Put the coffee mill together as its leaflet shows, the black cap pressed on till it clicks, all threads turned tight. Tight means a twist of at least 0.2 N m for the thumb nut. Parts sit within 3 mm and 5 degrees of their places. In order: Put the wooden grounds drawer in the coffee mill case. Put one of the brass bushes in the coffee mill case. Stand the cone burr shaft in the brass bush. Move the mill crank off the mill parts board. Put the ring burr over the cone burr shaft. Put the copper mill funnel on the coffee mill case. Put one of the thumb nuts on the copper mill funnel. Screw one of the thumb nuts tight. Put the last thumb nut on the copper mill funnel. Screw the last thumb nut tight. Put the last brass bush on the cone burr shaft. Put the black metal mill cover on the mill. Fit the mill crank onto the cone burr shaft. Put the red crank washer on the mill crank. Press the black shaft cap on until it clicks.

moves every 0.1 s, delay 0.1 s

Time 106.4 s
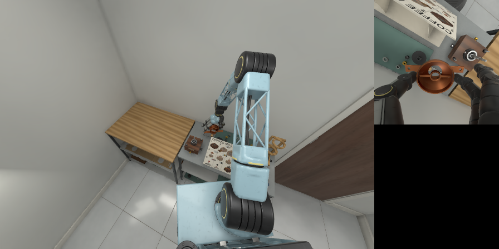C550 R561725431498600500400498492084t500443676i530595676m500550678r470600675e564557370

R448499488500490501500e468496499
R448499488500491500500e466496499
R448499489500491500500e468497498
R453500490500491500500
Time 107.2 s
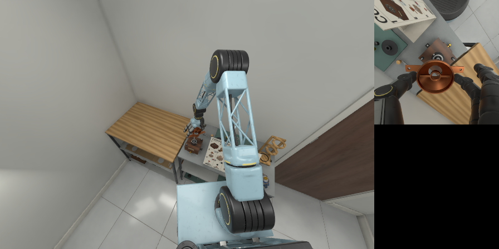C550 R522726423498600500406498465084t500443676i530595676m500550678r470600675e540555370

R499528500500499500500
R500521500
R500511499
R500504500
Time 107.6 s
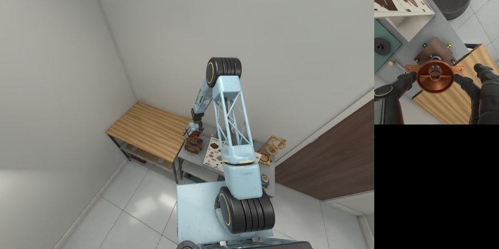C550 R520737422498600499407497463084t500443676i530595676m500550678r470600675e538564374

hold
hold
hold
hold
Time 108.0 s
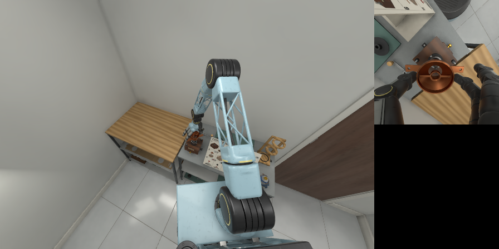C550 R520739422498600499407497463084t500443676i530595676m500550678r470600675e538565375

hold
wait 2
R500501499
R500505499
R500513499500501501500
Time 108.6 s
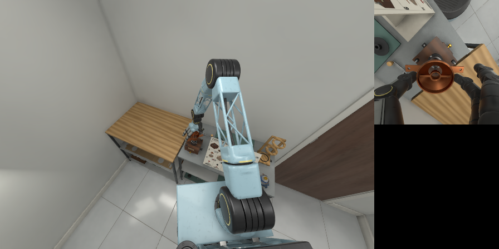C550 R520739422497600499407497463084t500443676i530595676m500550678r470600675e538565375

R500519499
R501522499
R500521500
R500515499
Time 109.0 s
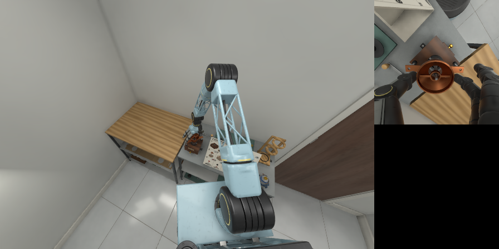C550 R520748422497600499407497464084t500443676i530595676m500550678r470600675e538571378

R500507499
hold
R500499500
hold
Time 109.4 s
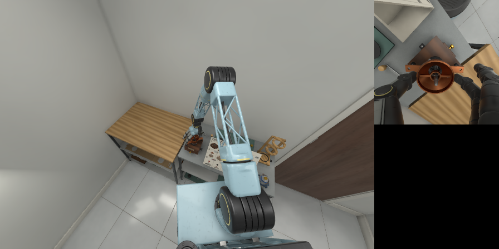C550 R520751422497600499407497464084t500443676i530595676m500550678r470600675e538575380

hold
hold
R500501500501500501500
R500503500
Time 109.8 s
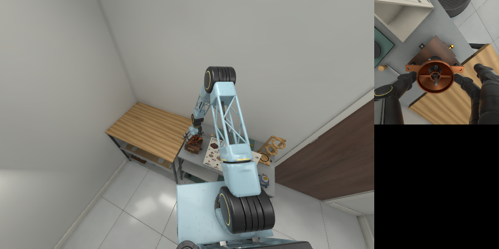C550 R520751422496600500407497464084t500443676i530595676m500550678r470600675e538575380

R500506500
R500507500
R500509500
R500510500
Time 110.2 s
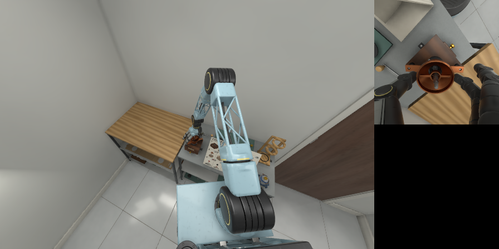C550 R520754422496600500407496464084t500443676i530595676m500550678r470600675e538577381

R500510500
R500508500
hold
R500501500
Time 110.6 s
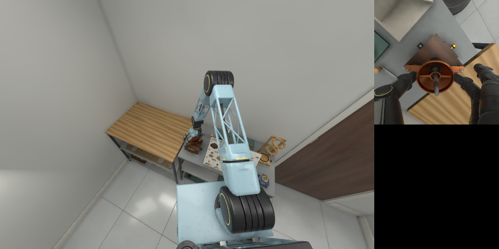C550 R520758422496600500407496464084t500443676i530595676m500550678r470600675e538581383

hold
hold
hold
R501500499t500510499m500485498
R501500499500501500500t500501500m500499500
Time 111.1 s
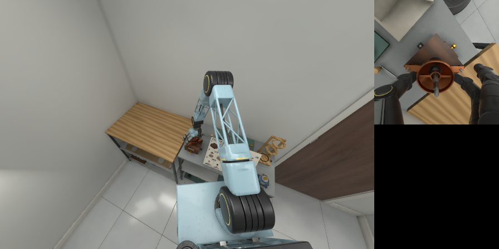C550 R520758422496600500407496464084t500443676i530595676m500550678r470600675e538581383

Rt500499500m500501500
R500500500500500500500
Rt500499500
hold
Rm500499500
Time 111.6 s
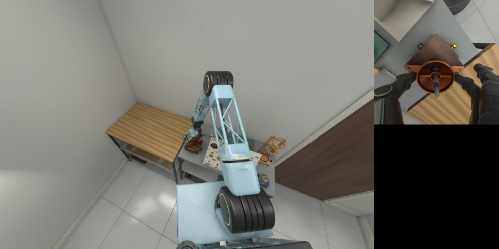C550 R520758422496600500407496464088t500440676i530595676m500552678r470600675e537581383

R500498500t500489500i500528482m500496500r500524483
R500496500t500493501i500523487m500491500r500518488
R500488500t500496501i500509495m500488499r500505496
R501477499t500501501i500492505m500489499r500493505
R501471500t500504499i500508493m500513500r500509492
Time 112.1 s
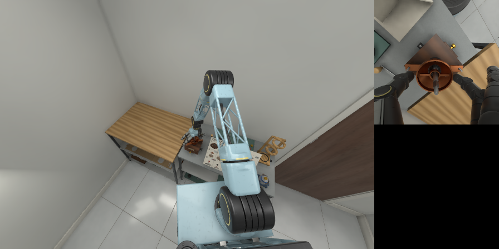C550 R519756422496600500407496464092t500433677i530616664m500549678r470616664e538579382

R500471500r500513490
R500478500i500512491m500516500e499482491
R500487500i500505496
R499495500
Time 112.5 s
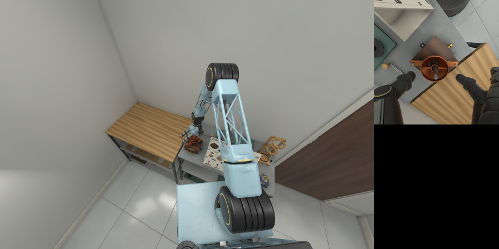C550 R520745422496600501407496465099t500437676i530623658m500559678r470624658e538569378

hold
hold
hold
R503500502500502500500t500503500m500498500
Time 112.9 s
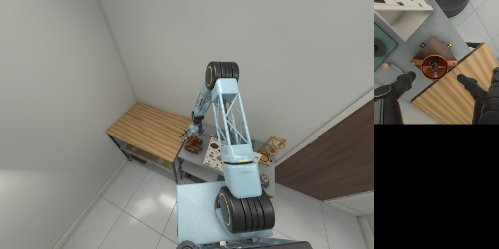C550 R520743422496600500407496465100t500437676i530625657m500560678r470625657e538568377

R507501506499504500500t500506500m500495500
R516503514497510500500t500510500m500491500
R525504523496516500500t500510500m500489500
R534506531495522500500t500508500m500489500
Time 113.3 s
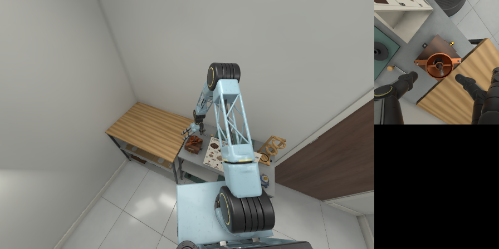C550 R524744426496600498403496475087t500444676i530625657m500554678r470625657e540570378

R541507534494525500500t500505500m500489500
R546509529494524500500t500506500m500489500
R550508522496520500500t500509500m500488500
R553508512498512500500t500511500m500489500
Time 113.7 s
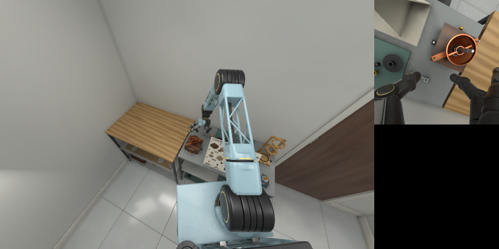C550 R542747439495599491401496510067t500451676i530625657m500541678r470625657e550579383

R555508502499505500500t500512500m500495500
R555507496t500507500m500499500e533505499
R555507492t500504499i500498502m500492498r500499501e532503497
R554508491t500501500i500500499m500498500r500499500
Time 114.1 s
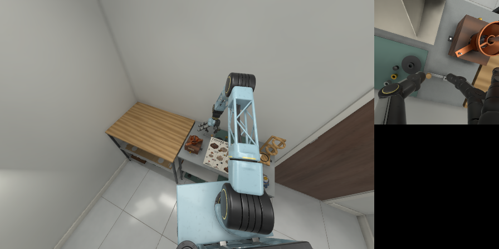C550 R565751440494599490402496518049t500462676i530625657m500534678r470625657e564584384

R554508491t500504500
R555507492t500507499i500499501m500494499r500499501
R555507492t500501500i500503497m500501500r500503497
R555507492t500501500m500499500
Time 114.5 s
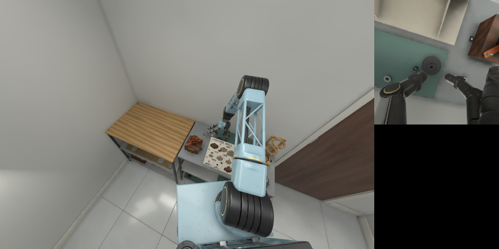C550 R589754436494599490402495517039t500466675i530621660m500528677r470620661e580587382

R555508491m500504501r500504496
R555508491i500505496r500503497
R555507492i500503497
R554507491i500503497e529513491
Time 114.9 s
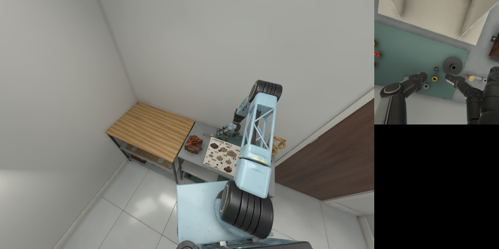C550 R612758433493599490402495517042t500466676i530623658m500531678r470620661e595592379

R555507491501500499500r500503497
R555507491
R555508491r500503497
R555507492r500503497
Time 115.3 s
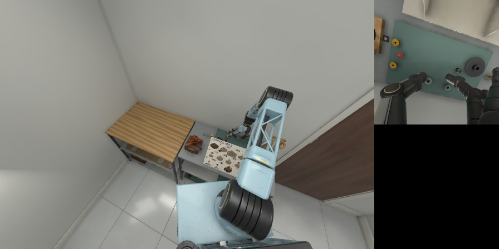C550 R636761429494599490402496517042t500466676i530625657m500532678r470619662e609598374

R554508492r500506494
R554507492
R553509491
R548515492
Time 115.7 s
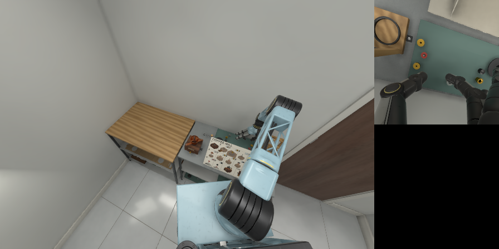C550 R659764426494599490402495517042t500466676i530625657m500532678r470618662e622607368

R540523494
R524527496
R510527499
R502519500
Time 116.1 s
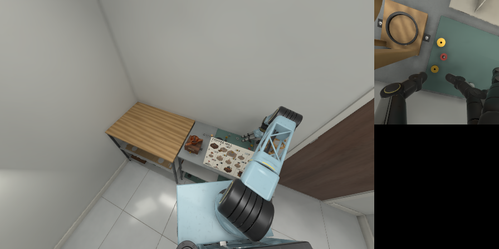C550 R674774423493599490402495517042t500466676i530625657m500532678r470619662e630622363

R499509500
R499502500
R499501500
hold
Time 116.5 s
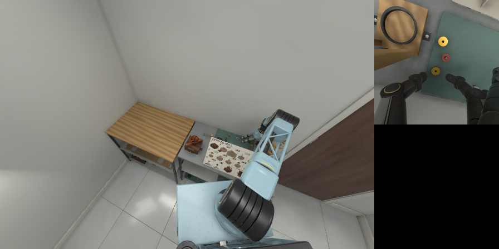C550 R674778424494599490402496517042t500466676i530625657m500532678r470619662e630627364

hold
hold
R500502499
R500505499
R500511500
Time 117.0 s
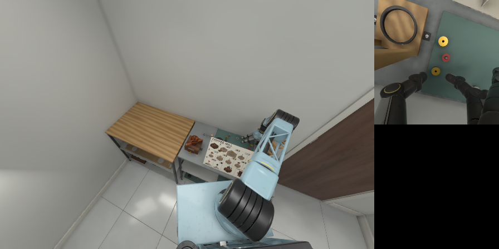C550 R674778423494599491402496517042t500466676i530625657m500532678r470619662e630627364

R499517500
R499519500
R500518499
R500511500
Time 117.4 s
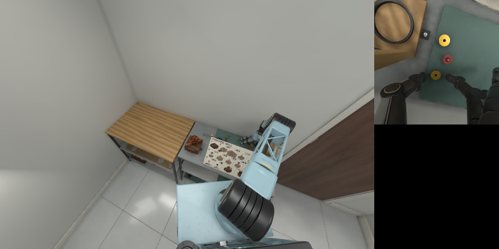C550 R674785423494599490402496517042t500466676i530625657m500532678r470619662e630634363

R499506499
R500501501
hold
hold
Rt500503500m500497500
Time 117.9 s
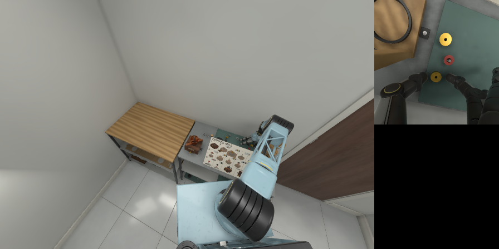C550 R674788423494599491402496517042t500466676i530625657m500532678r470619662e630637363

Rt500507500m500493500
Rt500510500m500490500
Rt500504500m500496500
Rt500503499i500498502m500495498r500505496
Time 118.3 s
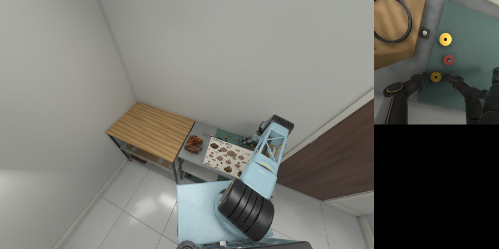C550 R674787423494599491402496517031t500471676i530625657m500526678r470619662e630637363

Rt500504498i500493506m500493497r500501500
Rr500495504
Ri500492506r500491507
Rt500504499i500492506r500492506
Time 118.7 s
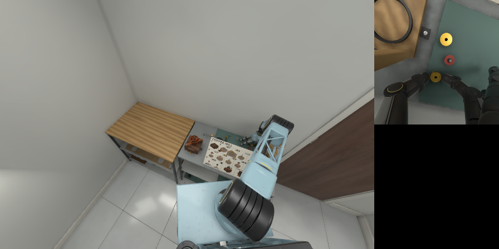C550 R674788423494599491402496517024t500472675i530619662m500520676r470617663e630637363

R499500500i500492506m500499500r500492506
Ri500492505r500494504
R499498500i500492505r500495503
R499496500i500492505r500498501
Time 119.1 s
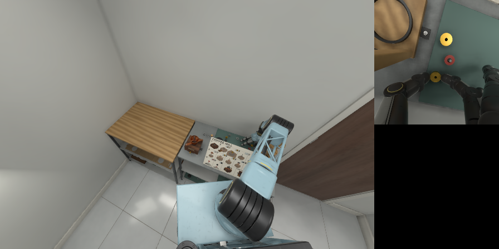C550 R674788423494599491402496517024t500472675i530609669m500520676r470608670e630637363

R498487500500501500500i500492505r500497501e497485504
R496473501500502500500i500492504r500496502
R486466503500504500500t500505499m500497500r500495502
R472467505499505500500i500496502r500494503
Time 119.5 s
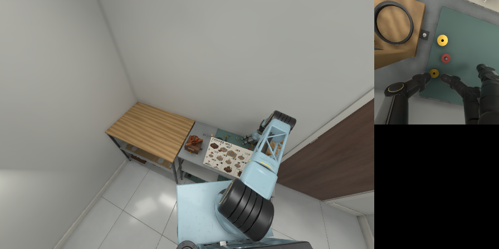C550 R673780424495599491402496519020t500475675i530599674m500519676r470604672e629630364

R458475509499506500500t500500501i500527482m500503502r500522484
R450485511499506501500t500501501i500527482m500502502
R447493511500505501500t500500501i500520486m500500501r500519487
R462496507500504500500t500500501i500507494m500500501r500507494
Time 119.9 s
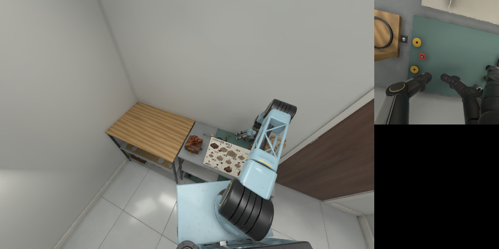C550 R655771427494599491404496528019t500477675i530621660m500520677r470621660e622614369

R483498503
R497500500499500501500t500503499i500500499m500495498r500498502
Rt500502500i500501499m500499500r500501499
Rt500502499i500499500m500496499r500499501
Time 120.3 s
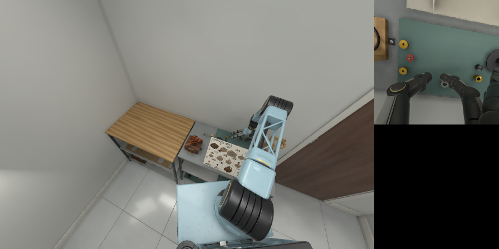C550 R647770429493599491405496530016t500478675i530623658m500517677r470624658e616610372

Rt500500501i500502499m500502501r500501499
Rt500498501m500504501r500504496
R503500499t500494501m500508501r500504496
R507501499500499500500t500491500m500510500
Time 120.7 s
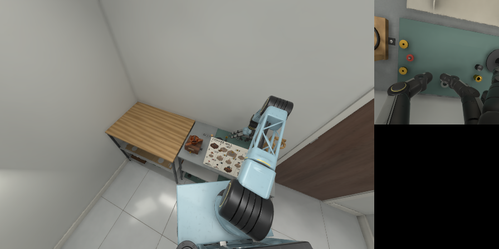C550 R647770429493599491405496530018t500478676i530625657m500519678r470622659e617611372

R517502497500496500500t500489500m500511500r500504497
R528503494500494500500r500503497
R539505492501492500500
R545506491501490500500
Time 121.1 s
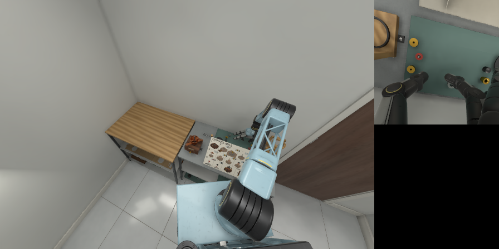C550 R657771427494599490403496524039t500468676i530625657m500530678r470624657e620613370

R542506491500491500500
R536505493500492499500
R523508495500494499500
R511511498
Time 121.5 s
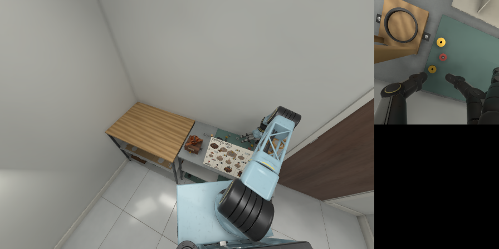C550 R673774424495599490401496511041t500466676i530625657m500531678r470625657e629622364

R503510499500499500500
R500505500
R499502500
hold
